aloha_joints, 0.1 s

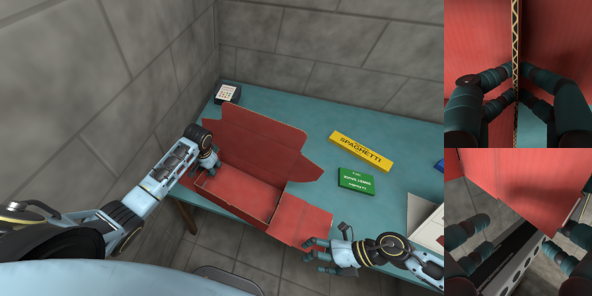R joints 28 69 -78 101 -70 45 -86, 283 -210 830, -16 63 -76, -6 -78 -63, 57, tips 19 -36 119, 19 37 119, -19 36 119, -19 -37 119. L joints 14 12 -18 87 17 -90 -85, 475 185 843, 9 -7 -99, 21 98 -5, 0, tips 18 6 130, 19 -6 129, -19 -7 129, -19 6 128. Torso joints 821. Base. Head 17 54. Camera 119 19 1512, 57 18 -80, 30 -95 0
[0.242, 0.203, -0.309, 1.514, 0.304, -1.576, -1.488, 0.00, 0.018, 0.006, 0.130, 0.019, -0.006, 0.129, -0.019, -0.007, 0.129, -0.019, 0.006, 0.128, 0.495, 1.198, -1.354, 1.756, -1.221, 0.783, -1.505, 0.51, 0.019, -0.036, 0.119, 0.019, 0.037, 0.119, -0.019, 0.036, 0.119, -0.019, -0.037, 0.119, 0.821, 0.000, 0.000, 0.000, 0.304, 0.936]

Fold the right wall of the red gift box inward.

[0.246, 0.199, -0.312, 1.481, 0.304, -1.558, -1.493, 0.00, 0.018, -0.015, 0.117, 0.020, 0.024, 0.109, -0.018, 0.021, 0.110, -0.018, -0.021, 0.110, 0.619, 1.105, -1.387, 1.638, -1.232, 1.039, -1.585, 0.51, 0.019, -0.036, 0.119, 0.019, 0.037, 0.119, -0.019, 0.036, 0.119, -0.019, -0.037, 0.119, 0.821, 0.000, 0.000, 0.000, 0.304, 0.936]
